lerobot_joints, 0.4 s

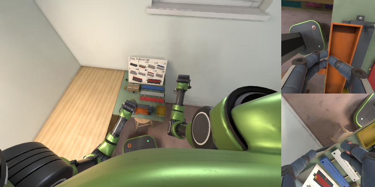R joints 27 6 104 -16 -72 -157, 494 -460 188, 0 0 -100, -64 77 0, 52, tips 0 -35 145, 12 34 147, -12 34 147. L joints -39 -7 109 -12 -70 -159, 388 -5 132, -10 4 -99, 94 -32 -11, 0, tips 0 7 144, 12 -7 146, -12 -7 146. Torso joints 762. Base. Head -12 60. Camera 98 -15 951, 49 -10 -87, -21 -98 0
{"right_j1.pos": 26.7, "right_j2.pos": 5.7, "right_j3.pos": 103.5, "right_j4.pos": -15.5, "right_j5.pos": -72.3, "right_j6.pos": -157.0, "right_grip.pos": 41, "right_thumb_x.pos": 0.0, "right_thumb_y.pos": -34.5, "right_thumb_z.pos": 145.4, "right_index_x.pos": 11.5, "right_index_y.pos": 34.1, "right_index_z.pos": 146.9, "right_middle_x.pos": -11.5, "right_middle_y.pos": 34.1, "right_middle_z.pos": 146.9, "left_j1.pos": -38.9, "left_j2.pos": -6.6, "left_j3.pos": 108.7, "left_j4.pos": -12.0, "left_j5.pos": -70.2, "left_j6.pos": -159.4, "left_grip.pos": 0, "left_thumb_x.pos": 0.0, "left_thumb_y.pos": 6.9, "left_thumb_z.pos": 143.9, "left_index_x.pos": 11.5, "left_index_y.pos": -6.6, "left_index_z.pos": 146.2, "left_middle_x.pos": -11.5, "left_middle_y.pos": -6.7, "left_middle_z.pos": 146.4, "t1.pos": 762.3, "forward.pos": 0.0, "left.pos": 0.0, "turn_left.pos": 0.0, "pan.pos": -12.1, "tilt.pos": 60.0}

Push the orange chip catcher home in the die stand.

{"right_j1.pos": 26.7, "right_j2.pos": 5.7, "right_j3.pos": 103.5, "right_j4.pos": -15.5, "right_j5.pos": -72.2, "right_j6.pos": -157.0, "right_grip.pos": 41, "right_thumb_x.pos": 0.0, "right_thumb_y.pos": -34.8, "right_thumb_z.pos": 145.4, "right_index_x.pos": 11.5, "right_index_y.pos": 34.5, "right_index_z.pos": 146.9, "right_middle_x.pos": -11.5, "right_middle_y.pos": 34.5, "right_middle_z.pos": 146.9, "left_j1.pos": -40.6, "left_j2.pos": -6.8, "left_j3.pos": 94.0, "left_j4.pos": -13.7, "left_j5.pos": -55.8, "left_j6.pos": -154.8, "left_grip.pos": 0, "left_thumb_x.pos": 0.0, "left_thumb_y.pos": -18.6, "left_thumb_z.pos": 127.4, "left_index_x.pos": 11.5, "left_index_y.pos": 16.1, "left_index_z.pos": 134.4, "left_middle_x.pos": -11.5, "left_middle_y.pos": 16.4, "left_middle_z.pos": 134.0, "t1.pos": 762.4, "forward.pos": 0.0, "left.pos": 0.1, "turn_left.pos": 0.0, "pan.pos": -12.0, "tilt.pos": 60.0}
